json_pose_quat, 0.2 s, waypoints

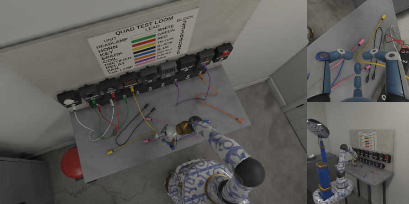R 417 226 82, 7 64 -76, 90 29 32, 26, tips 0 -21 133, 18 10 133, -19 11 133. Base. Camera 256 315 1225, 30 -10 -95, -31 -95 0
{"arm": {"position": [0.417, 0.226, 0.082], "rotation": [0.156, -0.513, -0.787, -0.306], "gripper": 0.026, "thumb": [0.000, -0.021, 0.133], "index": [0.018, 0.010, 0.133], "middle": [-0.019, 0.011, 0.133]}, "base": [0.000, 0.000, 0.000]}

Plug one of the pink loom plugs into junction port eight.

{"arm": {"position": [0.426, 0.254, 0.062], "rotation": [0.159, -0.508, -0.789, -0.306], "gripper": 0.027, "thumb": [0.000, -0.022, 0.132]}}
